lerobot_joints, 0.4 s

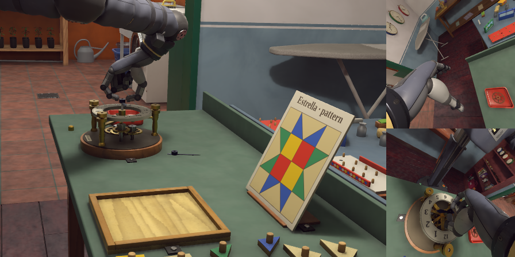R joints 84 53 -97 79 123 -96 -116, 464 -306 911, -5 1 -100, -77 63 4, 6, tips 18 32 106, 18 63 107, 6 45 63, -10 43 56, -22 42 51. L joints 84 6 -61 77 43 -98 57, 631 -25 1108, 0 0 -100, -100 0 0, 96, tips 15 12 123, 21 -106 124, 4 -106 125, -13 -107 122, -28 -104 102. Torso joints 693. Base. Camera -137 -1465 1230, 55 79 -28, 83 -56 5
{"right_j1.pos": 84.0, "right_j2.pos": 53.2, "right_j3.pos": -97.0, "right_j4.pos": 79.1, "right_j5.pos": 123.4, "right_j6.pos": -96.4, "right_j7.pos": -116.0, "right_grip.pos": 7, "right_thumb_x.pos": 17.7, "right_thumb_y.pos": 32.1, "right_thumb_z.pos": 106.4, "right_index_x.pos": 18.4, "right_index_y.pos": 62.6, "right_index_z.pos": 107.2, "right_middle_x.pos": 6.3, "right_middle_y.pos": 44.6, "right_middle_z.pos": 62.8, "right_ring_x.pos": -10.1, "right_ring_y.pos": 43.0, "right_ring_z.pos": 55.6, "right_little_x.pos": -21.8, "right_little_y.pos": 42.0, "right_little_z.pos": 50.9, "left_j1.pos": 84.3, "left_j2.pos": 5.7, "left_j3.pos": -60.7, "left_j4.pos": 77.4, "left_j5.pos": 43.0, "left_j6.pos": -98.4, "left_j7.pos": 56.6, "left_grip.pos": 100, "left_thumb_x.pos": 15.1, "left_thumb_y.pos": 12.0, "left_thumb_z.pos": 123.1, "left_index_x.pos": 21.1, "left_index_y.pos": -105.7, "left_index_z.pos": 124.2, "left_middle_x.pos": 4.0, "left_middle_y.pos": -106.2, "left_middle_z.pos": 125.3, "left_ring_x.pos": -12.5, "left_ring_y.pos": -106.9, "left_ring_z.pos": 121.5, "left_little_x.pos": -28.1, "left_little_y.pos": -104.4, "left_little_z.pos": 102.2, "t1.pos": 692.5, "forward.pos": 0.0, "left.pos": 0.0, "turn_left.pos": 0.0}

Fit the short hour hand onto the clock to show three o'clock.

{"right_j1.pos": 85.0, "right_j2.pos": 55.4, "right_j3.pos": -96.0, "right_j4.pos": 82.9, "right_j5.pos": 122.2, "right_j6.pos": -94.5, "right_j7.pos": -114.6, "right_grip.pos": 8, "right_thumb_x.pos": 17.7, "right_thumb_y.pos": 31.2, "right_thumb_z.pos": 105.8, "right_index_x.pos": 17.4, "right_index_y.pos": 62.8, "right_index_z.pos": 107.2, "right_middle_x.pos": 6.3, "right_middle_y.pos": 44.0, "right_middle_z.pos": 70.7, "right_ring_x.pos": -10.1, "right_ring_y.pos": 41.4, "right_ring_z.pos": 61.3, "right_little_x.pos": -21.4, "right_little_y.pos": 39.4, "right_little_z.pos": 56.7, "left_j1.pos": 84.3, "left_j2.pos": 5.7, "left_j3.pos": -60.7, "left_j4.pos": 77.2, "left_j5.pos": 43.0, "left_j6.pos": -98.3, "left_j7.pos": 56.5, "left_grip.pos": 100, "left_thumb_x.pos": 15.1, "left_thumb_y.pos": 12.0, "left_thumb_z.pos": 123.1, "left_index_x.pos": 21.1, "left_index_y.pos": -105.7, "left_index_z.pos": 124.2, "left_middle_x.pos": 4.0, "left_middle_y.pos": -106.2, "left_middle_z.pos": 125.3, "left_ring_x.pos": -12.5, "left_ring_y.pos": -106.9, "left_ring_z.pos": 121.5, "left_little_x.pos": -28.1, "left_little_y.pos": -104.4, "left_little_z.pos": 102.2, "t1.pos": 692.6, "forward.pos": 0.0, "left.pos": 0.0, "turn_left.pos": 0.0}
